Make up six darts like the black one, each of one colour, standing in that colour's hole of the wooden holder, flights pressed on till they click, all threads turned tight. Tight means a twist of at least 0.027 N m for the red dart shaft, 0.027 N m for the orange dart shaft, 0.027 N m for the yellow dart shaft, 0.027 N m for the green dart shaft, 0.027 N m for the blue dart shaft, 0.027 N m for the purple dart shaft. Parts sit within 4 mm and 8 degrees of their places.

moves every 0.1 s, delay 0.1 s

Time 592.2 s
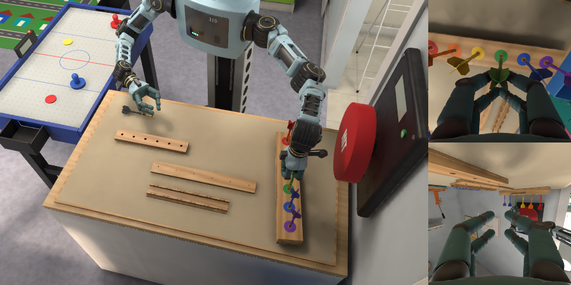C554 R443752482565519426575500566015t518484631i519516631m481516631r481484631e402749599 L563738398498600503509504400000t518508629i519492630m481495630r481504629e582702469

L504499492499432500500e496497498
L507499493499431500500
L508498495499430501500
L510499497500430501500
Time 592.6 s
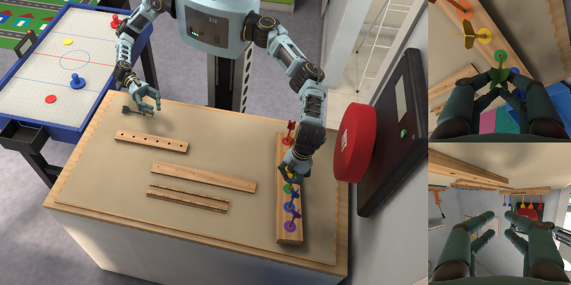C554 R443752482565519426575500566015t518484631i519516631m481516631r481484631e402749599 L565738395496600500578503437000t518508629i519492630m481495630r481504629e581701468

L511499499500430500500
L511499501500430500500
L510499503500430500500
L509499506499430500500
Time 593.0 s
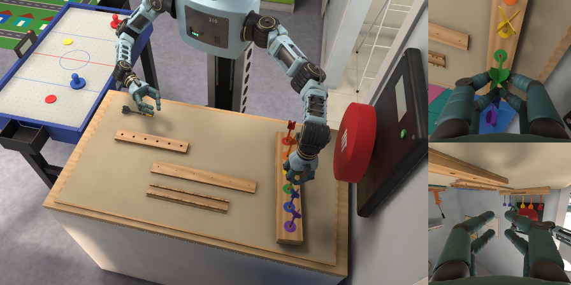C554 R443752482565519426575500566015t518484631i519516631m481516631r481484631e402749599 L568738394497600497599503515000t518508629i519492630m481495630r481504629e582702469

L509499508499430500500
L508499510500430500500e511502507
L506499511500430501500e510501506
L503499512500431501500e508501504
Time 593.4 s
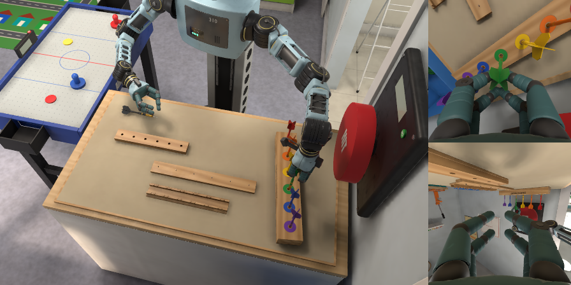C554 R443752482565519426575500566015t518484631i519516631m481516631r481484631e402749599 L572738396500600495556504583000t518508629i519492630m481495630r481504629e586704471

L501499512500430501500e507501504
L499499512500430501500e505503504
L497499512500430500500e503503503
L495499511500430500500
